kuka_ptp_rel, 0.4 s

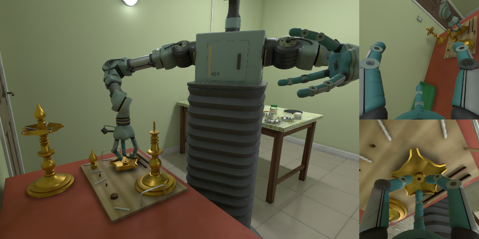R joints 48 76 -87 122 -142 76 44, 298 -385 64, 0 0 -100, -98 21 0, 34, tips 0 -26 146, 22 13 145, -21 12 146. L joints 45 84 -48 118 -27 50 147, 411 224 452, 25 -96 -10, -88 -18 -43, 142, tips 0 82 147, 71 -41 147, -71 -41 147. Torso joints 467. Base. Camera 974 185 459, -88 -40 -25, -41 91 1

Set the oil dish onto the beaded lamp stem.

R: PTP_REL {A1 0.00, A2 -1.69, A3 -2.96, A4 -2.64, A5 -0.69, A6 -3.29, A7 1.79}
R: GRIP(37.3)
R: SET_thumb({thumb_x 0.0, thumb_y -6.8, thumb_z 2.9})
R: SET_index({index_x 8.9, index_y 5.7, index_z 3.9})
R: SET_middle({middle_x -9.9, middle_y 5.2, middle_z 3.9})
L: PTP_REL {A1 -0.19, A2 0.04, A3 -0.04, A4 0.02, A5 0.14, A6 -0.04, A7 -0.32}
SET_torso({t1 1.2})
